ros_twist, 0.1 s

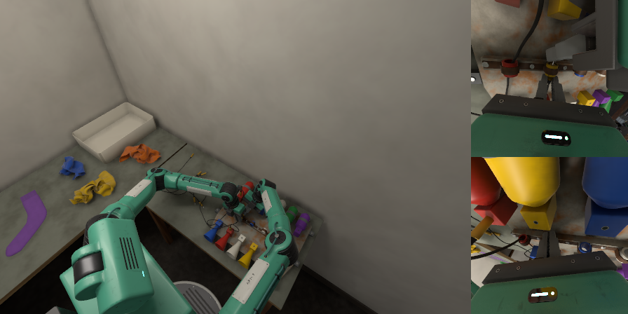R 618 65 28, -49 22 -84, 14 -94 -32, 2. L 566 60 33, 3 -31 -95, 13 -94 32, 10. Base. Camera 154 -285 1145, 48 44 -76, 69 -73 1

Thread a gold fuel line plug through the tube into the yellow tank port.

right_twist: {linear: {x: 0.000, y: 0.000, z: 0.000}, angular: {x: 0.00, y: 0.00, z: 0.00}}
right_gripper: {position: 0.000}
left_twist: {linear: {x: 0.000, y: 0.005, z: -0.009}, angular: {x: 0.00, y: 0.00, z: 0.00}}
left_gripper: {position: 0.026}
cmd_vel: {linear: {x: 0.000, y: 0.000}, angular: {z: 0.00}}
